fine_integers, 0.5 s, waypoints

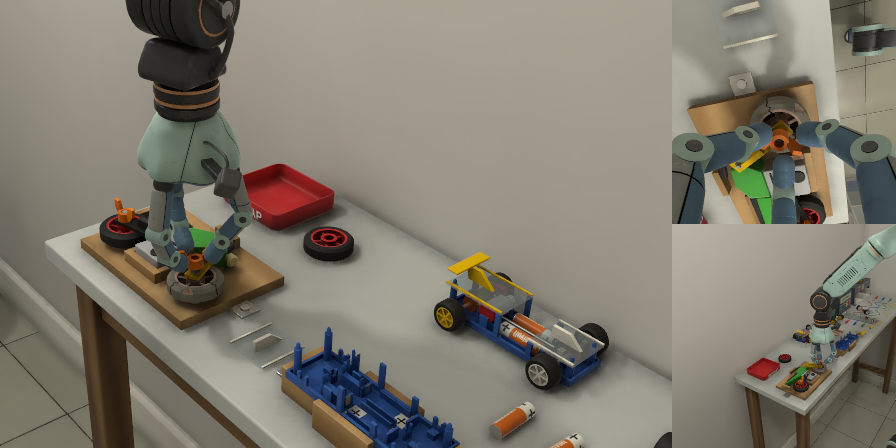R 390 142 848, 0 0 -100, -82 57 0, 22, tips 0 -19 146, 17 10 147, -16 9 146. Base. Camera 46 -570 1325, 51 70 -49, 82 -57 5
39007,14174,84797,-14611,27774,-3,2219,0,-1902,14622,1676,992,14665,-1635,928,14643,0,0,0

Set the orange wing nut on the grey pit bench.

39343,14384,83832,-11745,29107,-9,2229,0,-1905,14617,1674,993,14597,-1640,899,14617,-11,-4,0
